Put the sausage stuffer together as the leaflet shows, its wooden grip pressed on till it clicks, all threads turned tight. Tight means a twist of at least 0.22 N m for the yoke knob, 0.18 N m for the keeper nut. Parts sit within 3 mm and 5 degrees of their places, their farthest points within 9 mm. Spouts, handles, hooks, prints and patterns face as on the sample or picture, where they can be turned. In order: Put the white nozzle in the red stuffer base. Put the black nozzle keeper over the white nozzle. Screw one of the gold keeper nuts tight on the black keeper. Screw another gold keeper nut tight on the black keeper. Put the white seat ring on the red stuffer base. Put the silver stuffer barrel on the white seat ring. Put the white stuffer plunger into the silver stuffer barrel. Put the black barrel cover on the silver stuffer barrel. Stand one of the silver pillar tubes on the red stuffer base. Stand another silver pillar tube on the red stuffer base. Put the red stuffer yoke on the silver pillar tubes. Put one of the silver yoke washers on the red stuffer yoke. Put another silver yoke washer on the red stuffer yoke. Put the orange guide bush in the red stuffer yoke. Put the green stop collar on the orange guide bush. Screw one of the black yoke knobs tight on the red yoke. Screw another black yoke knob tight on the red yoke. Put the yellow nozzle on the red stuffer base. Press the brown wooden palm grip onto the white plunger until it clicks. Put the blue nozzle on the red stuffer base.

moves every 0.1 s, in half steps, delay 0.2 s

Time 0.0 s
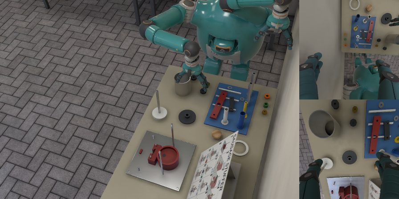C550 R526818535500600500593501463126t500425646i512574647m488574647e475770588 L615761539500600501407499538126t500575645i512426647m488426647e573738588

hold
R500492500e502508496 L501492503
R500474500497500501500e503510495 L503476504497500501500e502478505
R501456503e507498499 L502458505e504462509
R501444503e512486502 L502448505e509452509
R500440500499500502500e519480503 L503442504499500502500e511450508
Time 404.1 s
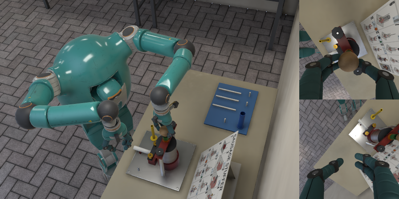C550 R448778423498600501592501538027t500478645i512522647m488521647e375729429 L491797453501600501561500421038t500527645i512472646m488473646e517748521

R501450498 L500504500t500477492i500519495m500518495
R500442500 L498502499t500492498i500507499m500506499
R499448502 Lt500501500i500499500m500499500
R499470502 Lt500502500i500498500m500498500
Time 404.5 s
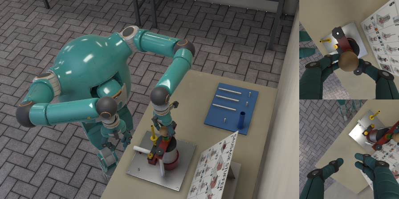C550 R448771423498600501593501538027t500478645i512522647m488521647e376727430 L491796453502600502561501421038t500528645i512472647m488473646e517748520

R500490500 L500498500t500503500i500497500m500497500
R501500498 L500476500t500503500i500496500m500496500
L502448501499498502500t500504500
L514432507497488501500i500498500
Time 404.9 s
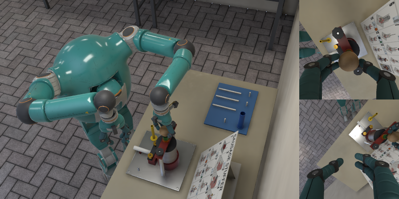C550 R448765423498600501593501538027t500478645i512522647m488521647e377725431 L491796453502600502561501421045t500531645i512469647m488470646e517748520

L529432518497478501500
L557456532496474503500
L581486543496472503500
L594502549496470503500
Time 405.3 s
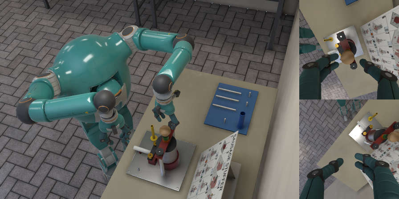C550 R448765423498600501592501538027t500478645i512522647m488521647e377725431 L495782455501600500569500428050t500534645i512467647m488467646e516741523

L593502551495470502500t500496500i500504500m500504500
L588500551496472500500t500495500i500505500m500505500
L591500550497472501500t500495500i500505500
L592502548496470503500t500495500i500505500m500505500
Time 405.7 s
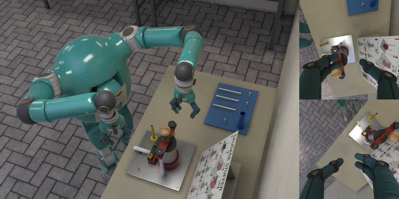C550 R448765423498600501592501538027t500478645i512522647m488521647e377725431 L515781466499600497584499445047t500533645i512468647m488469646e526742537

L592502548496470503500t500495500i500505500m500505500
L591502550496472500500i500503500m500502500
L590504552496472500500t500488497i500510498m500509498
L588514548496470500500t500496499i500504499m500503499e510504546
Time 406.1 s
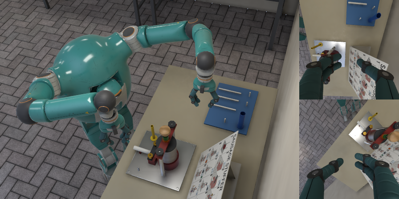C550 R448765423498600501592501538027t500478645i512522647m488521647e377725431 L536781476499600494594499465035t500527645i512474647m488475646e531744550

L586528547496468503500t500502501i500500501m500500501e508508540
L581546545496468503500i500496501
L573560541496468500500m500498501
L565574536496468500500t500501500i500499500
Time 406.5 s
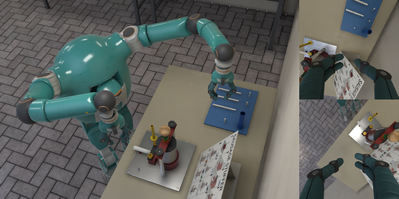C550 R448765423498600501593501538027t500478645i512522647m488521647e377725431 L555785486499599490599500488028t500523645i512478646m488477646e534745560

L558578531496470500500
L555582529496472500500
L552584530495472502500
L552582530495472502500
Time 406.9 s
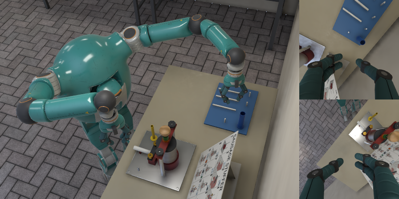C550 R448765423498600501593501538027t500478645i512522647m488521647e377725432 L569802494501599487599500512032t500525645i512476647m488476647e536752568

L550580529496472500500
L543568525497476501500
L534550518497482501500
L518526509498490499500
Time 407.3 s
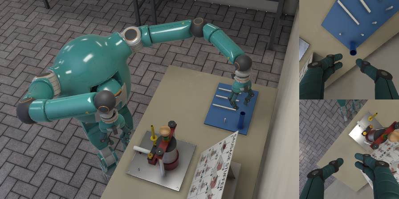C550 R448765423498600501592501538027t500478645i512522647m488521647e377725432 L580820500503599484595502532032t500525645i512476647m488476647e537759571

L505510503
hold
L498500499
L498502499
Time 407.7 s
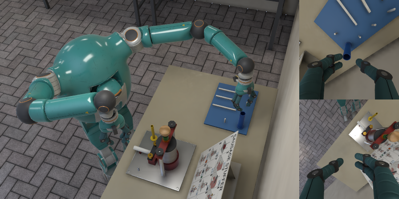C550 R448765423498600501592501538027t500478645i512522647m488521647e377725432 L584825501504598483592503538032t500525645i512476647m488476647e537762572

L499516493
L500534487501500503500
L500542487
L502542488
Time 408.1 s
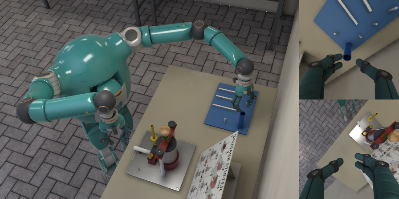C550 R448765423498600501592501538027t500478645i512522647m488521647e377725432 L584827500504599483592503538032t500525645i512476647m488476647e538763571

L500538491
L501530494t500496500i500504500m500504500
L501516498t500495500i500505500m500505500
L500506500t500495500i500505500m500505500
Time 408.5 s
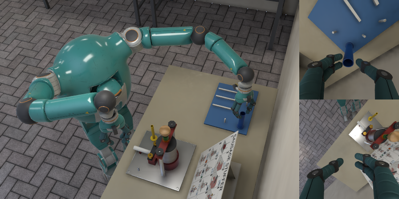C550 R448765423498600501592501538027t500478645i512522647m488521647e377725432 L584836498503599484592504538031t500525645i512476647m488476647e538767567

Lt500495500i500505500m500505500
Lt500495500i500505500m500505500
Lt500501500i500501500m500505500
Lt500497499i500503499m500502499
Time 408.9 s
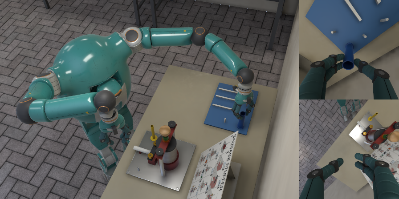C550 R448765423498600501592501538027t500478645i512522647m488521647e377725432 L584837498503599484592504538020t500519646i512481647m488482647e538768567

Lt500492497i500506498m500504498
Lt500488495i500508497m500506497
Lt500488496i500508497m500508497
Li500509497
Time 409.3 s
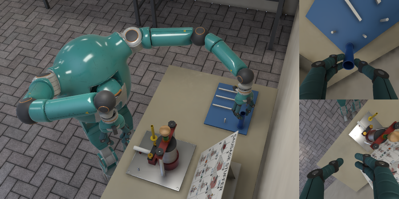C550 R448765423498600501593501538027t500478645i512522647m488521647e377725432 L584837498503599484592504538019t500519645i512482647m488483647e538768567

hold
hold
R500474500 L500472500
R500448500 L497444501
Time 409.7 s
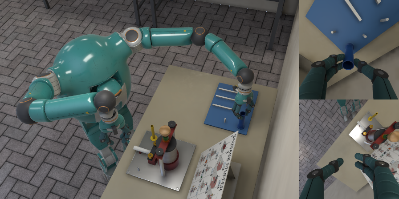C550 R448765423498600501592501538027t500478645i512522647m488521647e377725432 L584837498503599484592504538018t500518645i512483647m488483646e538768567

R499442502 L484426505500504500500
R499452502e514480516 L464428513500510500500
R500472500e507484513 L445424519500516500500e494452551
R500492500 L432424523499518502500
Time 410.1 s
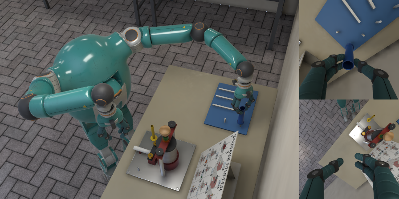C550 R448755423499600501593501538027t500478645i512522647m488521647e379722434 L581825499503599484593503536018t500518645i512483647m488483646e538764569

R500500500 L424426524499520502500
L424426524499520502500
L424424524501520503500
L423424525501522503500
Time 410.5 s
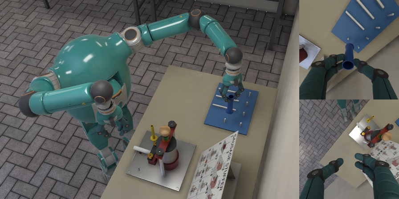C550 R448753423498600501593501538027t500478645i512522647m488521647e380720435 L566808504501598482597503523018t500518645i512483647m488483646e536754581

L423426523501522503500
L420428519499522502500
L414436509499522502500
L408446499502522501500
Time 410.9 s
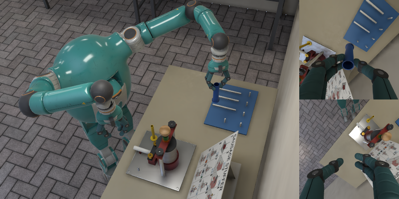C550 R448753423498600501593501538027t500478645i512522647m488521647e380720435 L549792509498598483600503507018t500518645i512483647m488483646e532748590

L403462483502522501500
L399478469499524502500e504488471
L399490460499522502500e508486459
L399496456499520502500e507488447
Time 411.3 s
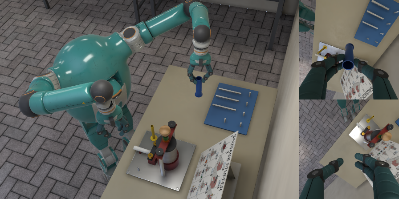C550 R448753423498600501593501538027t500478645i512522647m488521647e380720435 L529782508495599484599503490018t500518645i512483647m488483646e531744591

L400502454501520503500e509494435
L401496452499522502500e504488428
L401500452500522500500
L400502454500520500500
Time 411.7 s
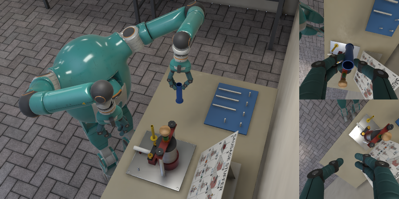C550 R448753423498600501593501538027t500478645i512522647m488521647e380720435 L506781499492598484597504474018t500518645i512483647m488483646e533742580

L402506451499520502500
L409514445499522502500
L420530438500522500500
L430546431500522500500
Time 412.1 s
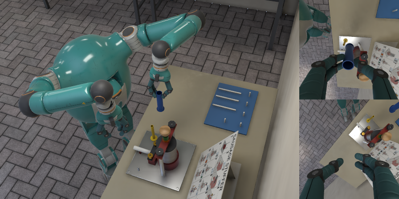C550 R448753423498600501593501538027t500478645i512522647m488521647e380720435 L484782489490598486591503459018t500518645i512483647m488483646e532740561

L445560428499522502500e478522414
L459568428497522501500
L467572429498522499500
L471576426500520500500
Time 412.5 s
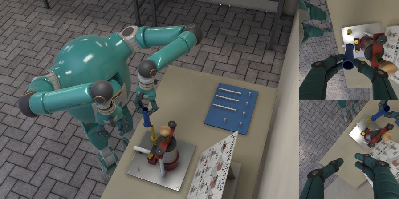C550 R448753423498600501593501538027t500478645i512522647m488521647e380720435 L470792474487599488583504444018t500518645i512483647m488483646e527743539

L471578426499520502500
L471576426497520501500
L471574426498520499500
L472574429498520499500
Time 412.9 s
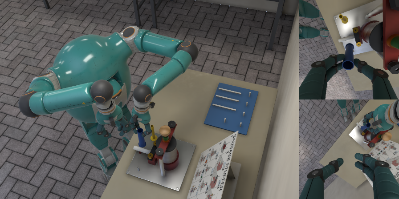C550 R448753423498600501593501538027t500478645i512522647m488521647e380720435 L463809458485598491573505432018t500518645i512483647m488483646e520752523

L475564440498518499500
L482550452498514499500
L492526473
L497508492
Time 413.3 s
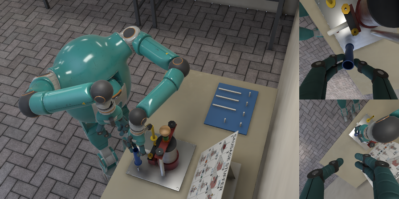C550 R448753423498600501593501538027t500478645i512522647m488521647e380720435 L456824444484598493562504422018t500518645i512483647m488483646e510762510

hold
hold
L502506501501500498500
L504516502504500497500
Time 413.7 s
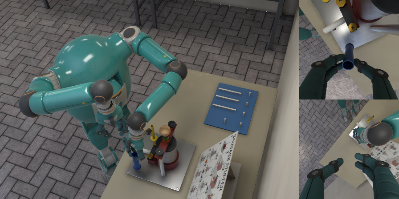C550 R448753423498600501593501538027t500478645i512522647m488521647e380720435 L455826442484598492561504421018t500518645i512483647m488483646e508765508

L502530501504500497500
L500538500
L499532502
L500522500
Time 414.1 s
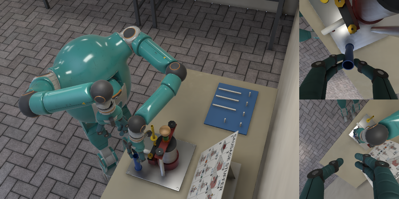C550 R448753423498600501593501538027t500478645i512522647m488521647e380720435 L456831442486599494561504421018t500518645i512483647m488483646e507766507

hold
L500504500
hold
hold
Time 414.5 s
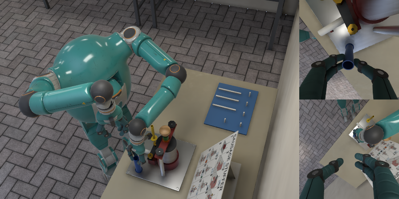C550 R448753423498600501593501538027t500478645i512522647m488521647e380720435 L456835442486599494561504421018t500518645i512483647m488483646e507769507

L500500500502500501500
L500504500
L500506500
L502506501
L500506500
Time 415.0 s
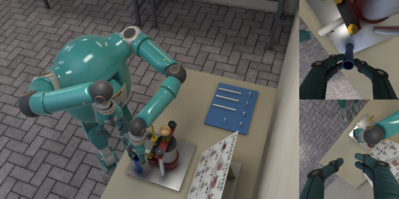C550 R448753423498600501593501538027t500478645i512522647m488521647e380720435 L456835442485599495561505421018t500518645i512483647m488483646e506769506

L500506500
hold
L500500500
hold
